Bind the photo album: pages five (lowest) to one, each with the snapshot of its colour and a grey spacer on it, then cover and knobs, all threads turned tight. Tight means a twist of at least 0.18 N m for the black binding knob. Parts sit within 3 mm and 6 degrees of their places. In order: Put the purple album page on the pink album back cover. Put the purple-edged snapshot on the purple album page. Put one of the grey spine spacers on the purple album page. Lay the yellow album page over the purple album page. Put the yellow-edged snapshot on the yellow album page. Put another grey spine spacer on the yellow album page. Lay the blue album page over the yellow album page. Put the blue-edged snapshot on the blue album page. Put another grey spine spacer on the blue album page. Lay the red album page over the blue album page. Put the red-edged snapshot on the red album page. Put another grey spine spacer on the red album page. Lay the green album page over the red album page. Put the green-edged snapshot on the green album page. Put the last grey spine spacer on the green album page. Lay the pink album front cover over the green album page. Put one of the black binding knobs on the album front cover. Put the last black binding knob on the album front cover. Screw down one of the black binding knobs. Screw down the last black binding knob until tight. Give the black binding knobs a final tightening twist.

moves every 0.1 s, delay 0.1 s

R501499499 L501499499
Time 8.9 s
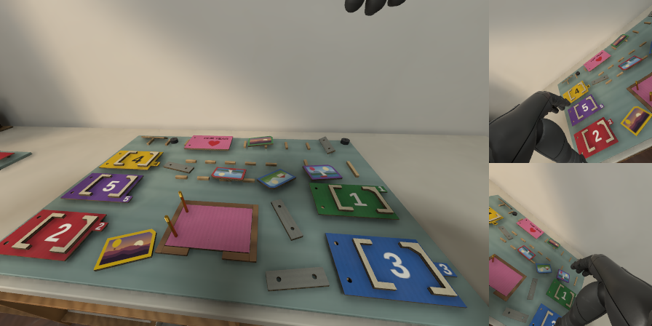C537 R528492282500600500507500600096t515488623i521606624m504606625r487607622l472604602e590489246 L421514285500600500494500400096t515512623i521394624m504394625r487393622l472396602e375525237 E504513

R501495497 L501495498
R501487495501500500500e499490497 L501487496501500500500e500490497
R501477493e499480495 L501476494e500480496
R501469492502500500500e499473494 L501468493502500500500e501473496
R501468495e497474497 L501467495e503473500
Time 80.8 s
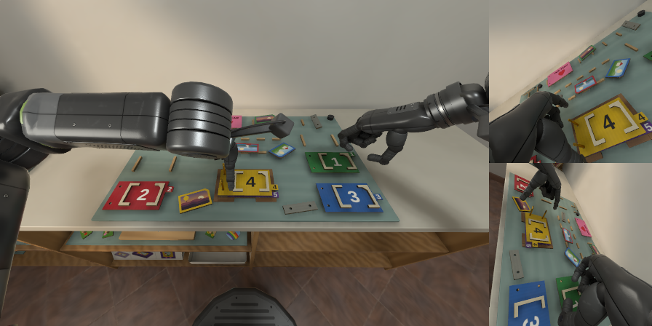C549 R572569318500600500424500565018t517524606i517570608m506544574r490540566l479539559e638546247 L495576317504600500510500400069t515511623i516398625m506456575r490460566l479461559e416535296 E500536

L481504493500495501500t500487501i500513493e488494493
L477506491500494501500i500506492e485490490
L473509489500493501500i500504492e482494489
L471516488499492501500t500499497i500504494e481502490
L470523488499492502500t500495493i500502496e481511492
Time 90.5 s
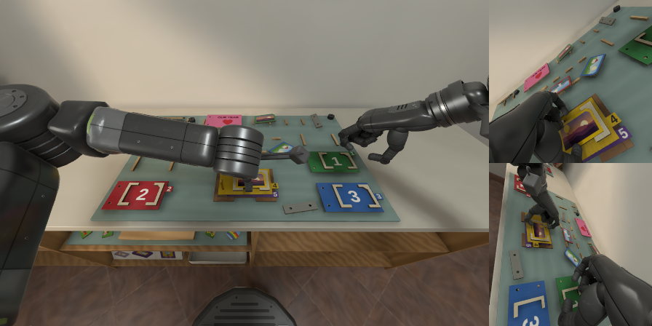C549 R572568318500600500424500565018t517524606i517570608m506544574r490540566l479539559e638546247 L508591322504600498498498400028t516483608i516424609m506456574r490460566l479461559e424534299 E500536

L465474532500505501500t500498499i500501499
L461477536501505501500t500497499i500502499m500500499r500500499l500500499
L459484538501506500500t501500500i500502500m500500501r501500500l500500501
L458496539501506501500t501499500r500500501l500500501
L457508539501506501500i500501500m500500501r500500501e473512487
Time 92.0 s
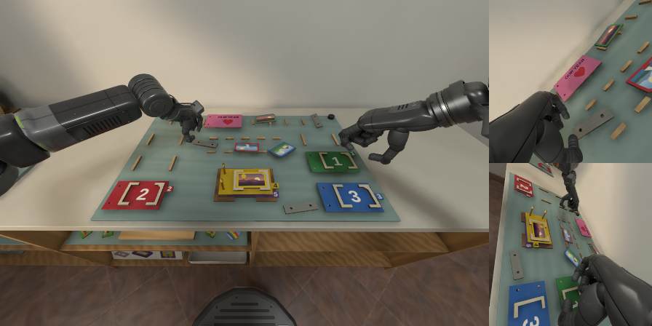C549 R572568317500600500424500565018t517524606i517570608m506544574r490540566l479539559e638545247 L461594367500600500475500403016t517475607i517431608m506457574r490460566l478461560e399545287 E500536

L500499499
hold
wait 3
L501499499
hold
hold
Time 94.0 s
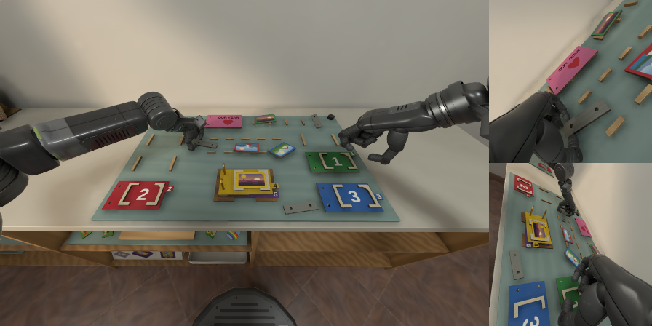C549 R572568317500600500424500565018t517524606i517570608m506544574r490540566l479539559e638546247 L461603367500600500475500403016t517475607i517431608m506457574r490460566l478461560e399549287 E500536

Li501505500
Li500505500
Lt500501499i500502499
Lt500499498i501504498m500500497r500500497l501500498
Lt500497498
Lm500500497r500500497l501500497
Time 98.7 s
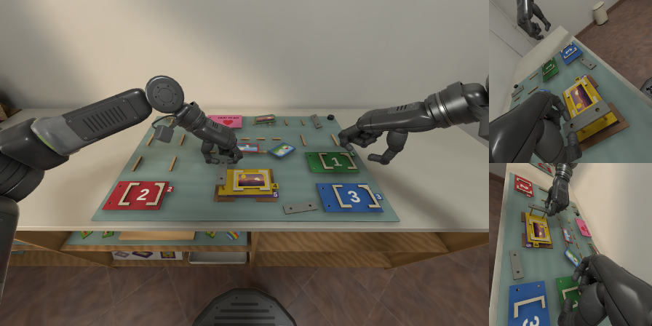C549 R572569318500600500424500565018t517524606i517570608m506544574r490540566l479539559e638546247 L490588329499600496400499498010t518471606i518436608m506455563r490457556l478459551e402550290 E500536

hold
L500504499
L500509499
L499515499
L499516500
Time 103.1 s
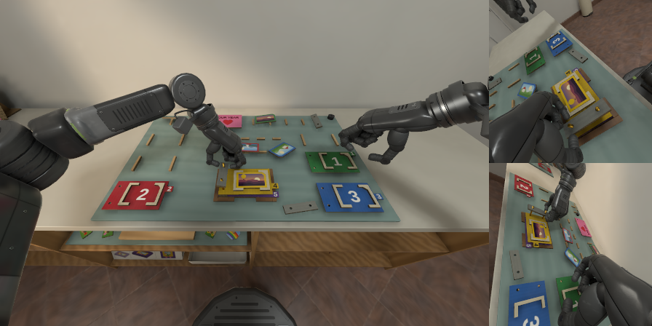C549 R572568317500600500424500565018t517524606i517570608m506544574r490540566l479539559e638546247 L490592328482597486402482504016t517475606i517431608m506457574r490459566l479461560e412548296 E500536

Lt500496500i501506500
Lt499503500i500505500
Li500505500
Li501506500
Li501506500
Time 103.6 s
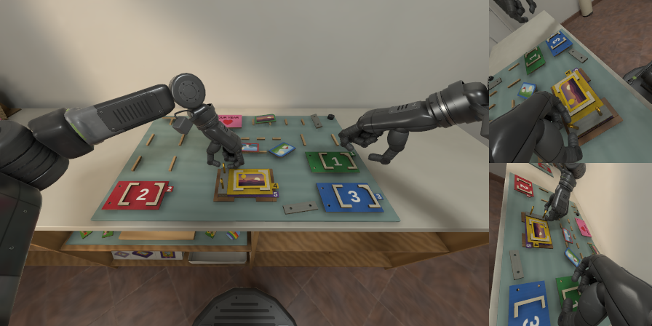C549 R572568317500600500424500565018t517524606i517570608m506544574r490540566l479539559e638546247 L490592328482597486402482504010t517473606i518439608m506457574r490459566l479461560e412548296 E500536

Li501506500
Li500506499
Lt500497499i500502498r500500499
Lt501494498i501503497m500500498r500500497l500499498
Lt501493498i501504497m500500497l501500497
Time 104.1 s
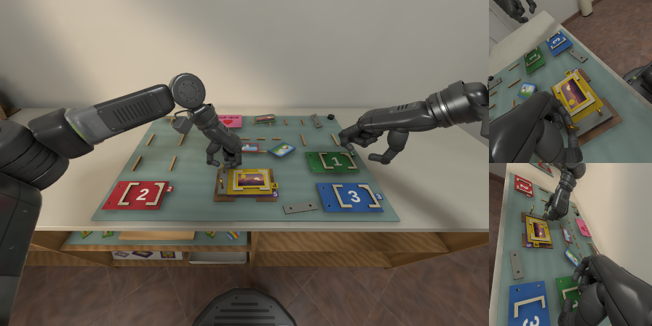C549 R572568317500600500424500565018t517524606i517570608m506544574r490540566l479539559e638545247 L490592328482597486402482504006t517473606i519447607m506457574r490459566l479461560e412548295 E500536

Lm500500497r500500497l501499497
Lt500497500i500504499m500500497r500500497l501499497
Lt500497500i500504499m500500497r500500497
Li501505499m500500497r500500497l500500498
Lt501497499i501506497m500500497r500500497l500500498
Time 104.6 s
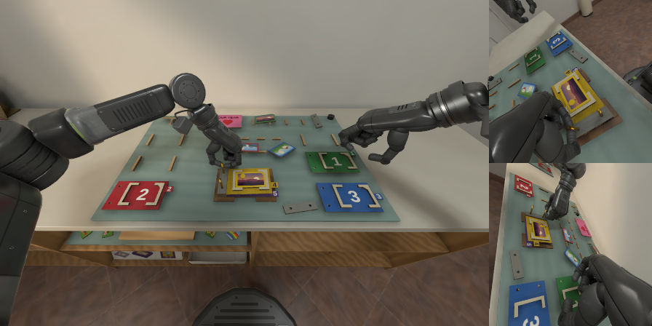C549 R572568317500600500424500565018t517524606i517570608m506544574r490540566l479539559e638545247 L490592328482597486402482504000t517466605i519449607m506456569r490459561l479460555e412547296 E500536

Lm500500497l500500498
Lm500500497r500499497l500499498
Lm500500497l500499498
Lm500499498
Lt500499500i501505498
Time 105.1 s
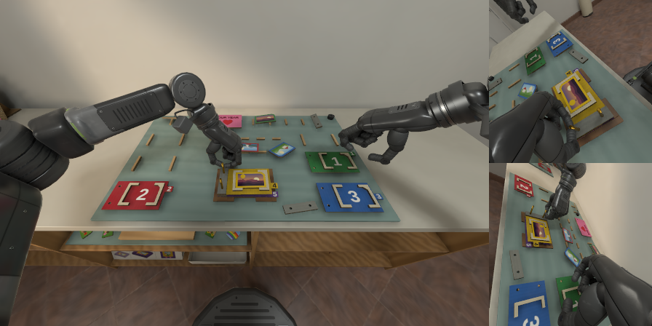C549 R572568317500600500424500565018t517524606i517570608m506544574r490540566l479539559e638545247 L490592328482597486402482504000t518465606i519449607m507456564r490459557l478459552e412547296 E500536

Li500502499m500500501
Lt500501500i500499500r500500501l500500501
Lt500502500
Lt501503500i500498500
Lt500503500i499498500
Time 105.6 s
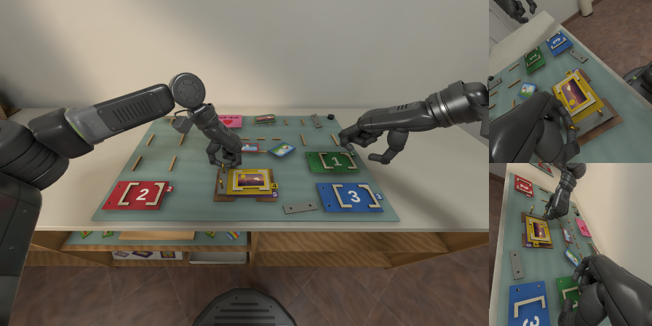C549 R572568317500600500424500565018t517524606i517570608m506544574r490540566l479539559e638545247 L490592328482597486402482504000t517467606i519447608m507456565r490459558l478459552e412548295 E500536

Lt500505501i499493500m500500502r500501501l500501501
Lt499509501i498485500m500502504r500500503
Lt499511500i498484500m500502504r500500504l501502503
L499499499t499507500m500500506r500500503l501502503
Lt500501500m500499505l501501505
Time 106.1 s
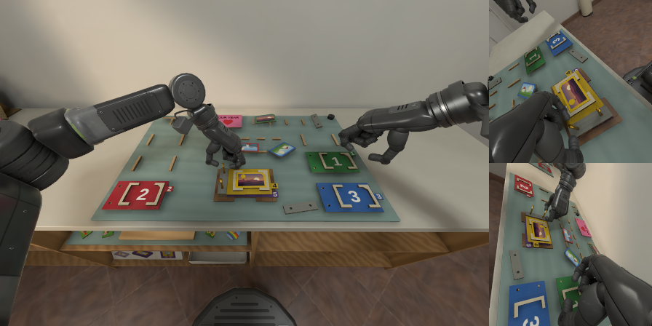C549 R572568317500600500424500565018t517524606i517570608m506544574r490540566l479539559e638545247 L490592328482597486402482504019t517478606i517431608m507458569r491459561l479461555e412548295 E500536

Lt500498500m500499504r500500502l500499503
Ll500499503
L499495499r499500502l500500502
L499491499r499500502
L500485499r500500502
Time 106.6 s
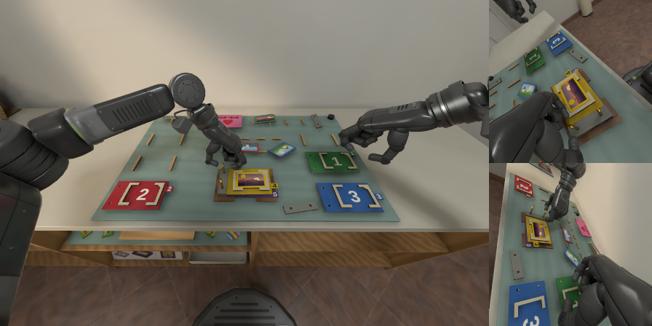C549 R572568317500600500424500565018t517524606i517570608m506544574r490540566l479539559e638545247 L490591328482597486402482504019t517477606i517429608m507457574r490459564l479461560e412547295 E500536

L500481499
L500479499r500501501e502488500
L499480499
L499487499
hold
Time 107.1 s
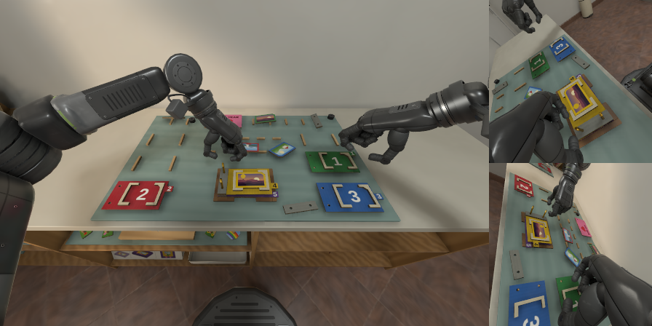C549 R572568317500600500424500565018t517524606i517570608m506544574r490540566l479539559e638545247 L490583328482597486402482504019t517477606i517429608m507457574r490460566l479461560e412542295 E500536

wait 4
L498499499
hold
hold
hold
L499504500500499498500t500498500i500502500
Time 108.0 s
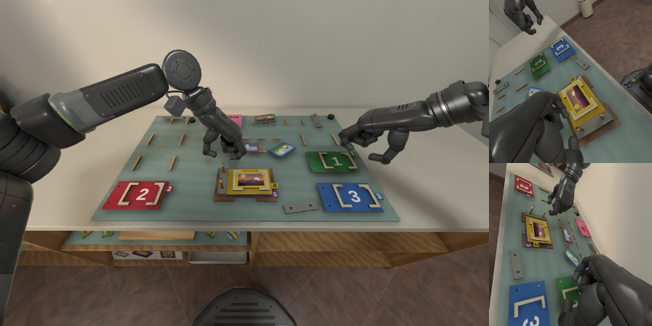C549 R572568317500600500424500565018t517524606i517570608m506544574r490540566l479539559e638545247 L490583328482597486402482504019t517477606i517429608m507457574r490460566l479461560e412542295 E500536

L498508501498499496500i500503499l500500499
L497516502496499493500i500502500l501500500
L497520503495499491500t500499499i500502499
L497524504495499490500t501500500i500500501
L498523504495498491500
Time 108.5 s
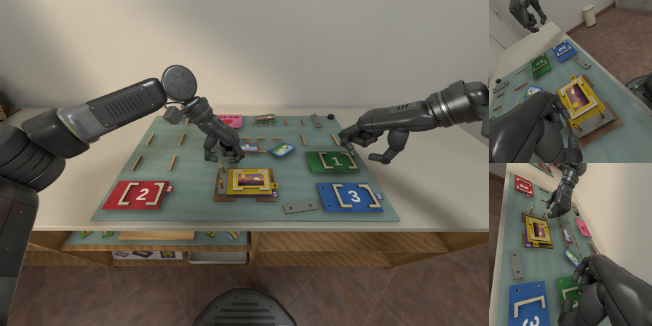C549 R572568317500600500424500565018t517524606i517570608m506544574r490540566l479539559e638545247 L490590329493598480400493503016t517475606i517432607m507457574r490460566l479461560e410551294 E500536

L498521503496499493500i500499500
L499516501497499496500
L499512500499500498500t499500500e499506499
L499508499
L499505499
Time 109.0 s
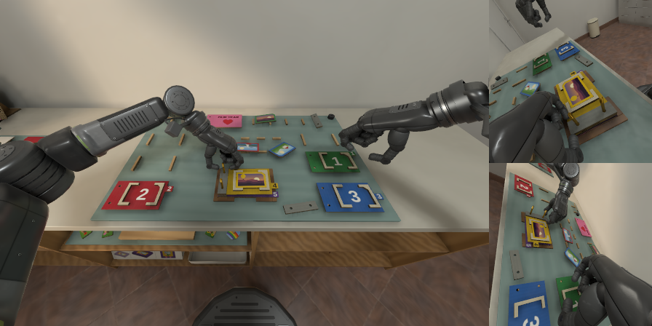C549 R572568317500600500424500565018t517524606i517570608m506544574r490540566l479539559e638545247 L490598330499597476400500502016t517475606i517431607m507457574r490460566l479461560e409556294 E500536

hold
hold
Lt500497500i500502501
Lt501495500i501504501
Li501505500
L499499499i500505500
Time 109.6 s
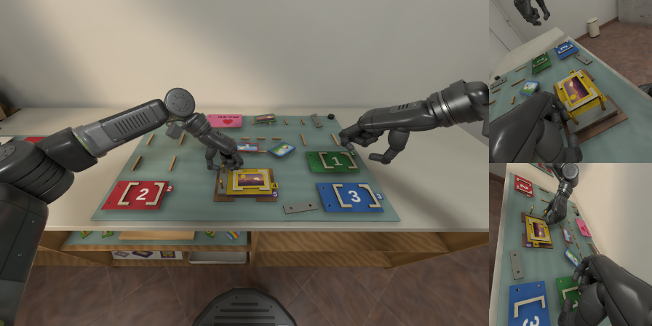C549 R572568317500600500424500565018t517524606i517570608m506544574r490540566l479539559e638545247 L490599330499597476400500502012t517472606i518434608m507457574r490460566l479461560e409556294 E500536

Lt500501500i499500500
Lt500501499i500502499l500500499
Lt500498498i501504498m500500497r500500497l500500498
Lt500496498i501505498l501500497
Lt500495499i501506498m500500497r500500497
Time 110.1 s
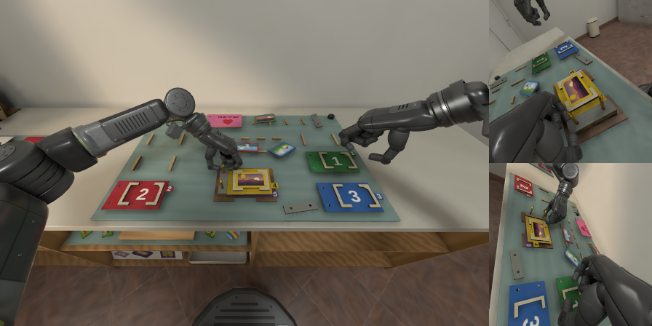C549 R572568317500600500424500565018t517524606i517570608m506544574r490540566l479539559e638545247 L490599330499597476400500502011t518472606i518436607m507457573r490460565l479461559e409556294 E500536

Lm500500497r500500497l501500497
Lm500500497r500500497
Lm500500497r500500497l500500498
Lm500500497r500499497l500500498
hold
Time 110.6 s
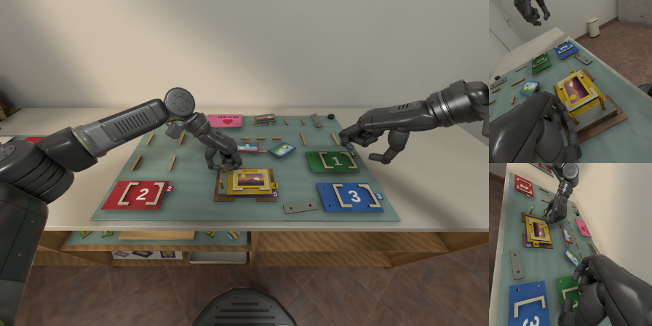C549 R572568317500600500424500565018t517524606i517570608m506544574r490540566l479539559e638545247 L490599330499597476400500502010t517471606i518436608m507457567r490461560l479461554e409556294 E500536

Lt500498499i500503499r500500499
Lt500501500i500501500m500500502r500501502l500500501
Li500499500m500500502
Lt500502500i500498500r500500501
Lt500503500i500497500
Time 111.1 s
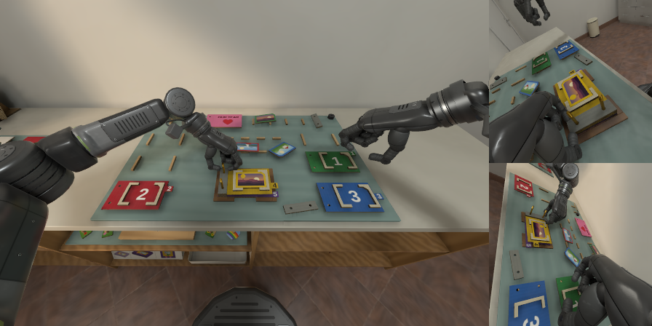C549 R572568317500600500424500565018t517524606i517570608m506544574r490540566l479539559e638545247 L490599330499597476400500502011t517472606i518435608m507457568r490461560l479461554e409556294 E500536

Lt500503501i500497500
Lt499503500i499495500
hold
hold
Li500498500
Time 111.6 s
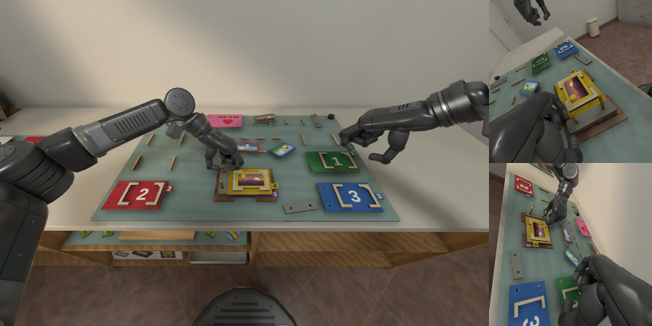C549 R572568317500600500424500565018t517524606i517570608m506544574r490540566l479539559e638545247 L490599330499597476400500502018t517476606i517429607m507457568r490461560l479461554e409556294 E500536

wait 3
Rt500499501i500501502m500500501 Li500500501
Rt501494509i500508510m499501512 Li500501500
Rt502482517i501521517m498514535
Rt499472515i503529512m499537545 Li500501500
Rt500472507i506524504m501557535
Rt499484500i506512499m502545515
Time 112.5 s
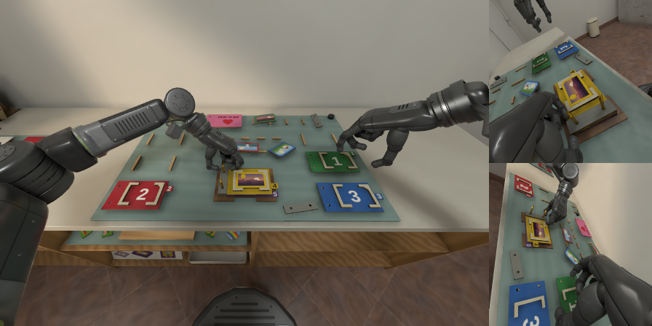C549 R572568317500600500424500565068t517500624i519598625m504568618r490540566l479539559e638545247 L490599330499597476400500502018t517476606i517430607m507457568r490461560l479461554e409556294 E500536

Rt498492499m502526502
Rm500510499
hold
Li500501500
hold
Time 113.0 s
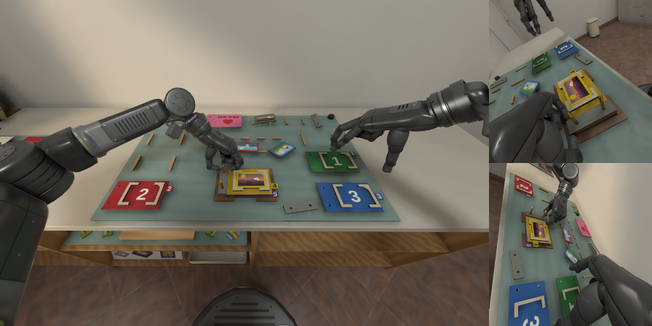C549 R572568317500600500424500565096t515488623i523601626m506606625r490540566l479539559e638545247 L490599330499597476400500502017t517476606i517431607m507457568r490461560l479461554e409556294 E500536

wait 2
R500501498500504500500t500502501i500503499m500498500 L499493499
R501503496500508500500 L499486499i500499500
R503508493500514500500 L499475499m500500502r500500502l501500502
R503511491501519500500 L498468498m500500504
R505517490500526499500 L492461497501497500500m500500505r500500502l500500502e493481496
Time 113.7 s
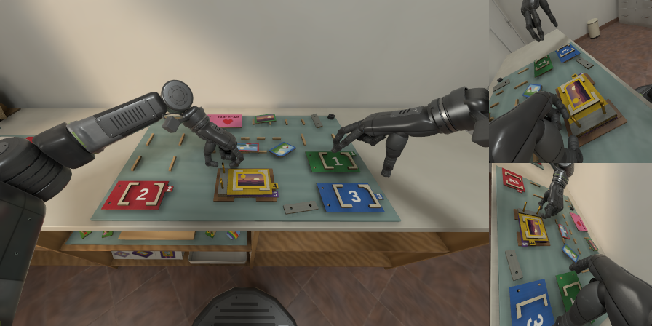C549 R573570316499600500433500574096t515490624i523602626m506605625r490540566l479539559e639546244 L490593330499597476400500502018t517476606i517430607m507457569r491461561l479461555e409555294 E500536

R506522488500531499500 L483458495502493500500r500500502l500500502e483478489
R507526487500533500500 L468462492504488500500m500500502r500500502e468480478
R506527487500532500500 L457469488506484500500r500500502l500500502e458486468
R505526489500529500500 L450475487506481501500m500500501l500500502e453489460
R504523491500525500500 L451478486506480501500r500499502
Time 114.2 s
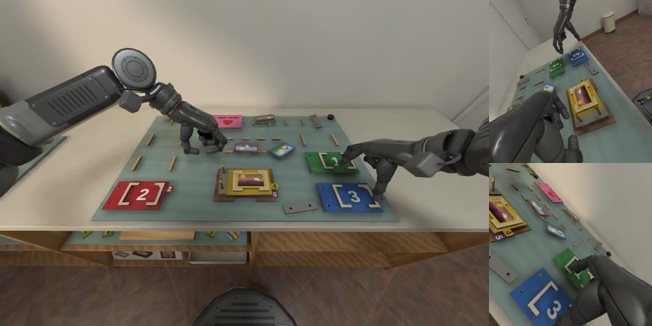C549 R576584311500600500481500598096t515490624i523602626m506605625r490540566l479539559e641549236 L475575327503599484402500481018t517476606i517430607m507457574r491461565l479461559e393545283 E500536

R503518493500519500500 L451481487506480502500
R503512495500513500500 L452484487506481502500
R501506497500507500500 L451487487506481503500
L452491487506481503500
L457494488505483503500
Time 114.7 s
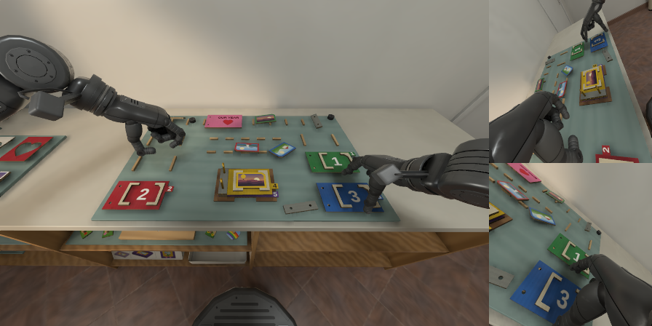C549 R578589309499600500501500600096t515490624i523602626m506605625r490540566l479539559e641550236 L454569322503600494412500453018t517476606i517430607m507457574r491460566l479461560e380544266 E500536

L464497490504486503500
L474500493503489503500
L482500495502492502500
L491500497
L496499498
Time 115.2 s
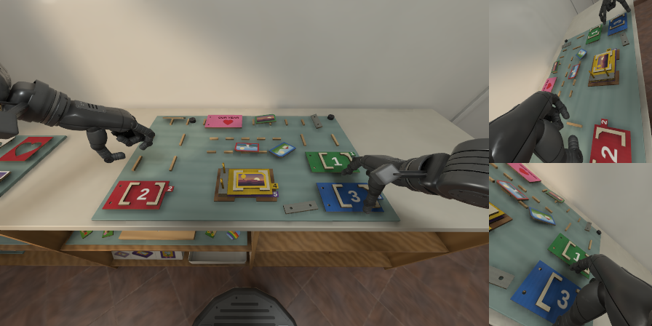C549 R578589309500600500501500600096t515490624i523602626m506605625r490540566l479539559e641550237 L440568319500600500423500436018t517476606i517430607m507457574r491460566l479461560e372546250 E500536

hold
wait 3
L501499499
hold
L501498499
hold
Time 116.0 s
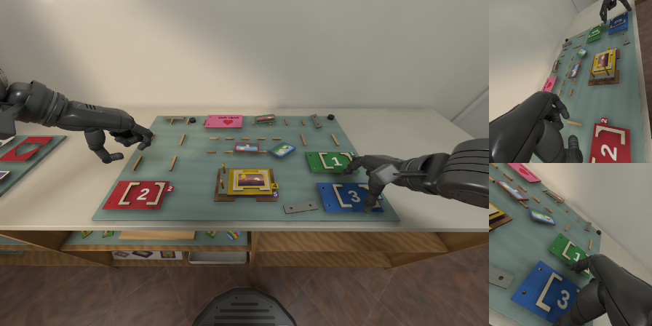C549 R578589309500600500501500600096t515490624i523602626m506605625r490540566l479539559e641550237 L440568319500600500423500436018t517476606i517430607m507457574r491460566l479461560e372545250 E500536

hold
R500506499
R500513499
R500519499
R501519499
